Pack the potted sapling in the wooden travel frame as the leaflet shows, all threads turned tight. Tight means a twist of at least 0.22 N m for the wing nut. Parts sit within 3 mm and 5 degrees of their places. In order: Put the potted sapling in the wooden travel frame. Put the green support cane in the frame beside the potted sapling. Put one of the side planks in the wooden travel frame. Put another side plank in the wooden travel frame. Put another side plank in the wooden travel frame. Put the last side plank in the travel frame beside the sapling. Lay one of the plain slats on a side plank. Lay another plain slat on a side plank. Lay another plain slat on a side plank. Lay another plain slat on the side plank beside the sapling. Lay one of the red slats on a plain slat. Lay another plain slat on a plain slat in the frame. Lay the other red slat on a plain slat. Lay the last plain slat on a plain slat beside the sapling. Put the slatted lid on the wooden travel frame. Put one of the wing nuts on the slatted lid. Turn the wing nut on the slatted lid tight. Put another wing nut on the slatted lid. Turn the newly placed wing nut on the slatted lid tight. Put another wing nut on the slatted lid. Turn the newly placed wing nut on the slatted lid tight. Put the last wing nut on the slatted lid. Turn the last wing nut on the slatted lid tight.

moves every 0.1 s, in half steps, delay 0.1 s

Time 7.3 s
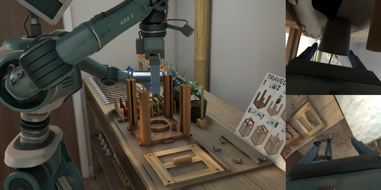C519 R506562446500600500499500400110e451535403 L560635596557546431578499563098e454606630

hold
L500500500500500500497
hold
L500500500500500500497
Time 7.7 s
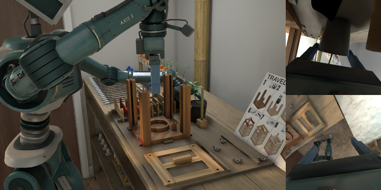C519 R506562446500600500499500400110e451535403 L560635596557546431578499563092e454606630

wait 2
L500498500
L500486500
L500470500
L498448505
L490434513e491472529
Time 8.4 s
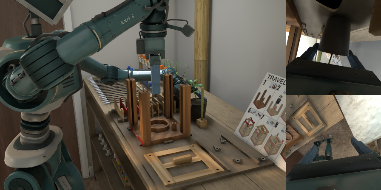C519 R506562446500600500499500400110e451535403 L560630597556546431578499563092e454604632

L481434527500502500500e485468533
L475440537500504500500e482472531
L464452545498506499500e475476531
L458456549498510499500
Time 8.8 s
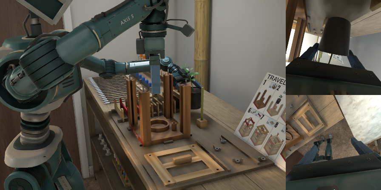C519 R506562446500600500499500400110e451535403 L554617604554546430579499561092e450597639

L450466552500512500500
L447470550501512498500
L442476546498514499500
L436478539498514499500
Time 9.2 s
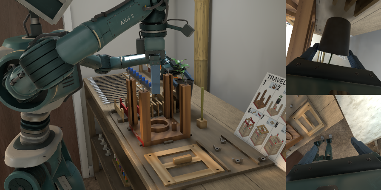C519 R506562446500600500499500400110e451535403 L543611615548546425585499553092e443593645

L431484530500514500500
L425488521500514500500
L423496509500514500500
L422500498500514500500
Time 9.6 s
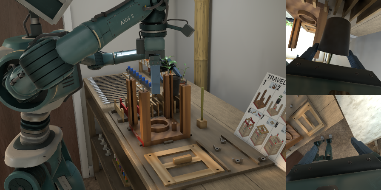C519 R506562446500600500499500400110e451535403 L527609620540547421590499544092e432588650

L421502484498514499500
L425504477498512499500e441446524
L439506475500508500500e453434521
L454504475500506500500e467442514
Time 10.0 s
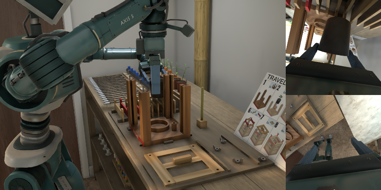C519 R506562446500600500499500400110e451535403 L512610616533546418593498536092e419577656

L460504473500506500500e473476506
L458506468e462522496
L452506461498502499500e452550489
L461504460498502499500e461542489
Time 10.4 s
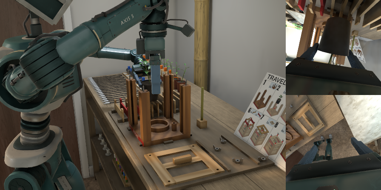C519 R506562446500600500499500400110e451535403 L503612608530546417594498533092e411579655

L478500466
L496500465
L507506461
L515506452
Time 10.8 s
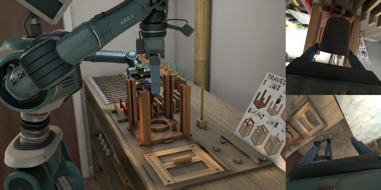C519 R506562446500600500499500400110e451535403 L500614600529546416595498532092e410581655

L521506444
L523508438e539494502
L523510438e534528493
L522510436
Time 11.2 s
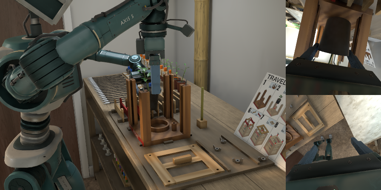C519 R506562446500600500499500400110e451535403 L505616587530546417595498533092e417581655

L522510436
L522508437
L519508443
L517508453
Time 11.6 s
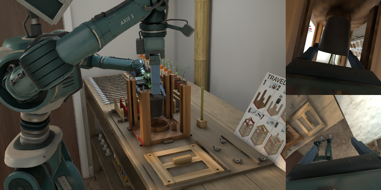C519 R506562446500600500499500400110e451535403 L509619574530547417594499533092e425591651

L512510464
L510510474
L508510477
L505506485
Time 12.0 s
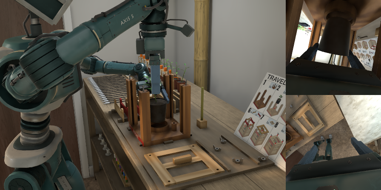C519 R506562446500600500499500400110e451535403 L512621567530546417594498533092e429596648

L501502494
hold
hold
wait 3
L500508500500502500500
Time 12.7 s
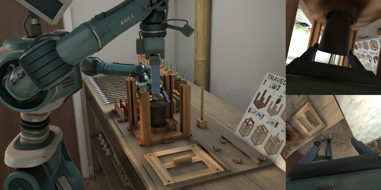C519 R506562446500600500499500400110e451535403 L512622566530546417594499533092e429597647

L503520499
L501526498
L498528499
L499524502
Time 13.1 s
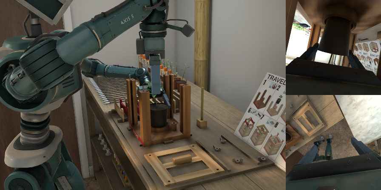C519 R506562446500600500499500400110e451535403 L512628566529547416595499532092e429600646

L499516502
L500506500
hold
hold
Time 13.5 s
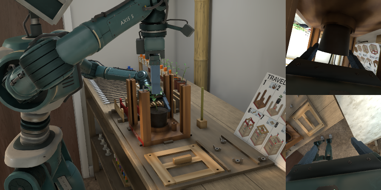C519 R506562446500600500499500400110e451535403 L512630566529546416595499532092e429601645

L500500500500500500508
hold
hold
hold
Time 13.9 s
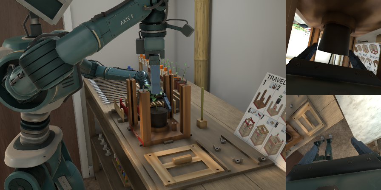C519 R506562446500600500499500400110e451535403 L512630566529546416595498532100e429601645

L497498507
L492488523
L486478540
L481474551
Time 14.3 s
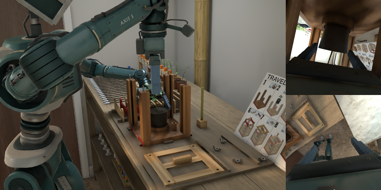C519 R506562446500600500499500400110e451535403 L511627571529546416595498532100e426597648

L477468560
L475462570
L474462572
L477466564
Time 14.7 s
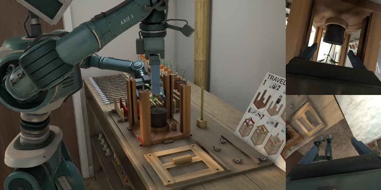C519 R506562446500600500499500400110e451535403 L506620585529547416595498532100e419584654

L481468557500502500500e476448513
L478472549503518493500e485484504
L473478540509536484500e503504499
L477480527512546479500e520518496
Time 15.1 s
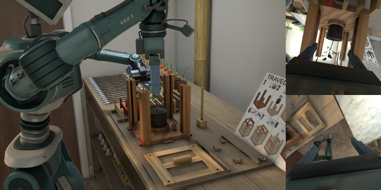C519 R506562446500600500499500400110e451535403 L501613596521548415598492519100e416578656

L486480516511550476500e535538490
L494476508511554472460e553558480
L504468506511556470460e569554474
L515458505512558468460
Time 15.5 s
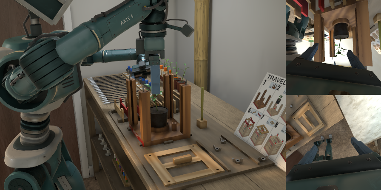C519 R506562446500600500499500400110e451535403 L499608599497553415594472479085e426588652

L525450503514558465460
L535444500515556463460e597488474
L544442500515552463500e596460477
L549442498514550465500e591450473
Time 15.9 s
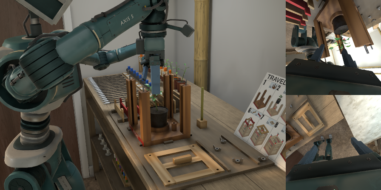C519 R506562446500600500499500400110e451535403 L506597600479564426566454441049e447587645

L555448494514550465500e586440469
L561456490516550465500e577416471
L565462488517550466500e570408466
L567470482517552466500e566412455
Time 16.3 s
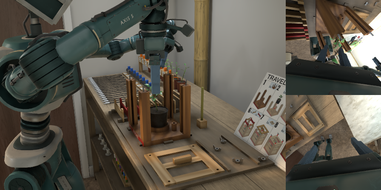C519 R506562446500600500499500400110e451535403 L519587598472578444526450418036e465571638

Re502502501 L572482477519554467500e566420442
L575492475521554468500e562432431
L574504472520552470500e555448426
L572514467519550471500e550462424
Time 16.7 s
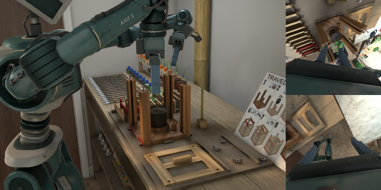C519 R506562446500600500499500400110e451535403 L534585592474591467480461410036e478556623

L573522465521550472500e545476419
L574528463521550472500
L570536461519548471500
L567540462517544472500
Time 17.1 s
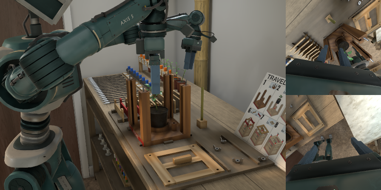C519 R506562446500600500499500400110e451535403 L550590584485598489443482420036e486552606

L565546463514540473500
L554544467512534479500
L538540475507524484500
L523528484504514491500
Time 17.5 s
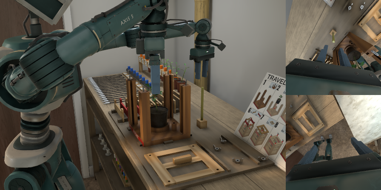C519 R506562446500600500499500400110e451535403 L561599577499600500423499436036e489555596

L510514493
hold
hold
hold
hold
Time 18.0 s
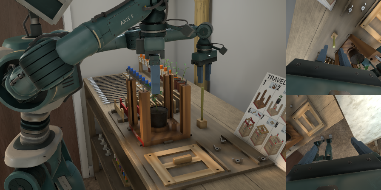C519 R506562446500600500499500400110e451535403 L562601577501600501422501438036e490555595

hold
hold
L496516498498500499500
L494532499497500501500
L496542500497498501500
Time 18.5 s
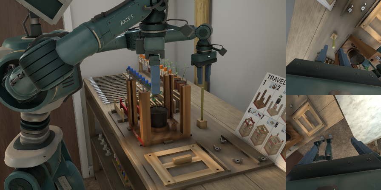C519 R506562446500600500499500400110e451535403 L561604576501600500422500438036e489557597

L498544499
L498540499
L498532499
L500518500
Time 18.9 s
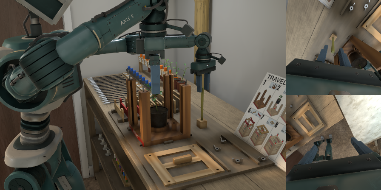C519 R506562446500600500499500400110e451535403 L561612576501600499422500437036e489562599

hold
L500500500
L500500500500500500464
hold
hold
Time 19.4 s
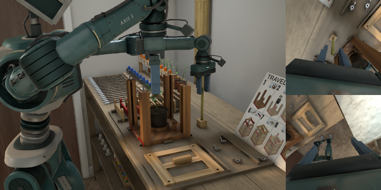C519 R506562446500600500499500400110e451535403 L561613576501600499422500437028e489562599

hold
hold
hold
L500496500
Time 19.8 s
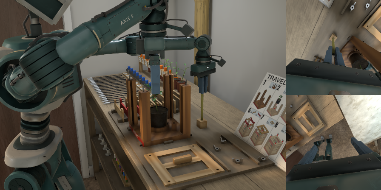C519 R506562446500600500499500400110e451535403 L561613576501600499422500437009e489562599

L500484500
L500466500e502474496
L500444500
L496430498
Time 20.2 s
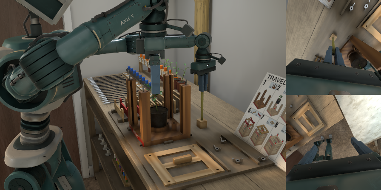C519 R506562446500600500499500400110e451535403 L561608576501600499422500437009e489558598

L486434492
L472448483
L452470474499500502500
L436488467
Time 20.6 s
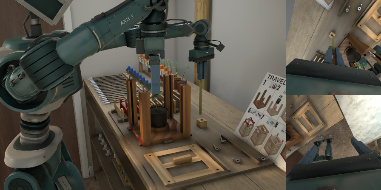C519 R506562446500600500499500400110e451535403 L557595574501600499422500437009e487553603

L430498462
L430502462
L435504464e486498531
L442504467e490500522
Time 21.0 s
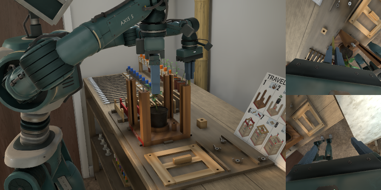C519 R506562446500600500499500400110e451535403 L542594566501600499422500437009e484554613

L448504470e493506516
L453506472e491504516
L462508478
L472510485
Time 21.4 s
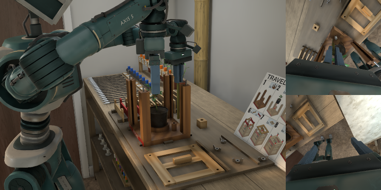C519 R506562446500600500499500400110e451535403 L531595560501600499422500437009e482555616

L486508492
hold
hold
hold
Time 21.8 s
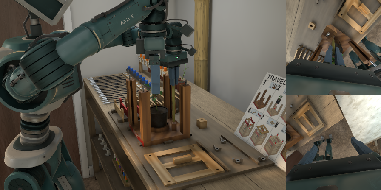C519 R506562446500600500499500400110e451535403 L528597559500600499422499437009e482555616

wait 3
L499504502
L500508504
L500512504
L499512502
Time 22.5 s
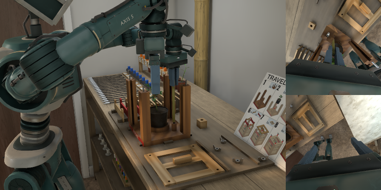C519 R506562446500600500499500400110e451535403 L528598559500600499422499437009e482556617

L500514500
L500512500
L500508500
hold
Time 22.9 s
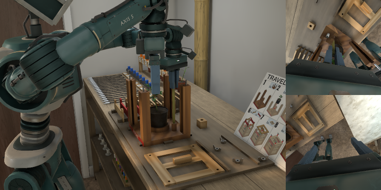C519 R506562446500600500499500400110e451535403 L528601559500600499422500437009e482557617

hold
hold
L500504500500486500500
L499508502500472500500
L501512503500458500500
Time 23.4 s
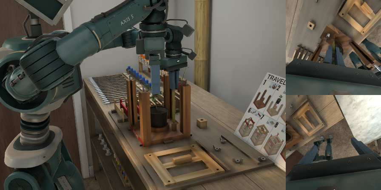C519 R506562446500600500499500400110e451535403 L528601559500600499427500432009e482558617

L502516501500452500500
L500518500500460500500
L500518500500474500500
L499518502500486500500
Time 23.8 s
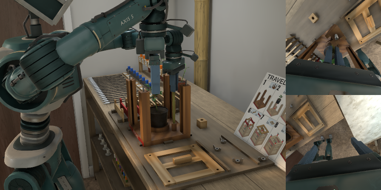C519 R506562446500600500499500400110e451535403 L528605559500600499451499413009e482560618

L499518502500492500500
L500512500500496500500
L500504500500498500500
hold
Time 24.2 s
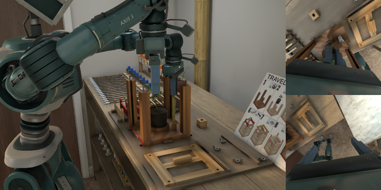C519 R506562446500600500499500400110e451535403 L528607560500600499456499410009e482561618

hold
L500502500500500500511
hold
hold
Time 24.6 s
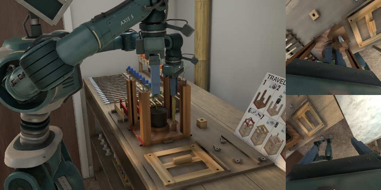C519 R506562446500600500499500400110e451535403 L528608560501600499456500410019e481561618

hold
L500496500
L500482500
L501466498e502480496
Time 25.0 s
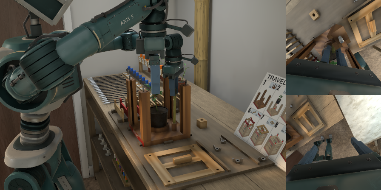C519 R506562446500600500499500400110e451535403 L528607560500600499456500410020e481560618

L501448498e499468497
L500438500
L502436501
L501440503
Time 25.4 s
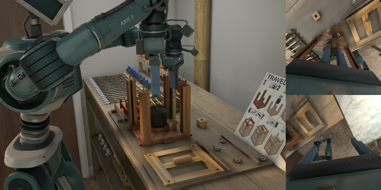C519 R506562446500600500499500400110e451535404 L528596560501600499456500410020e482554617

L503456512
L505474524
L512480547
L517476569
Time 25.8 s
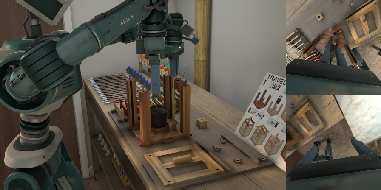C519 R506562446500600500499500400110e451535404 L529587563501600499456499410020e480551618

L520474588
L522472598e476490533
L521474595e479486528
L519478585502500501500e479480521
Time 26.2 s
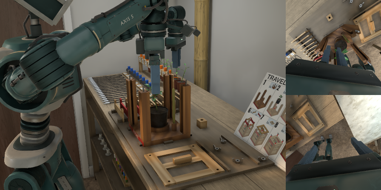C519 R506562446500600500499500400110e451535403 L534581583501600499456499410020e475549625

L513486563e483480514
L510490542e490484507
L504496520
hold
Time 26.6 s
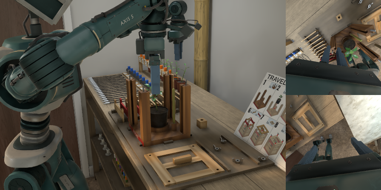C519 R506562446500600500499500400110e451535403 L537578595500600499456499410020e473546627

hold
hold
B499502502
B498508506
B497516511
